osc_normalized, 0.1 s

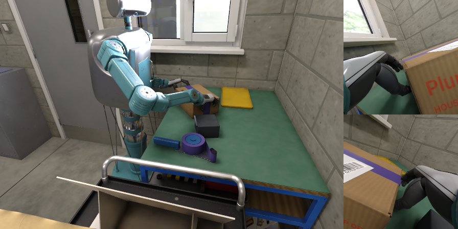R 517 -45 891, 10 47 -88, 82 46 34, 56, tips 13 11 124, 20 82 125, 4 82 125. L 352 189 891, 71 1 -70, -60 -52 -61, 56, tips 13 -11 124, 20 -81 125, 4 -82 125. Base. Camera 516 -1061 1409, -18 85 -49, 98 20 -3

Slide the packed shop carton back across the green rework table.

[0.000, 0.000, 0.000, 0.000, 0.000, 0.000, -0.14, 0.013, 0.001, -0.001, 0.000, 0.000, 0.000, 0.000, 0.000, 0.000, 0.000, 0.000, 0.000, 0.000, 0.000, 0.000, -0.16, 0.014, -0.007, -0.001, 0.012, -0.007, -0.001, 0.000, 0.000, 0.000, 0.000, 0.000, 0.000]
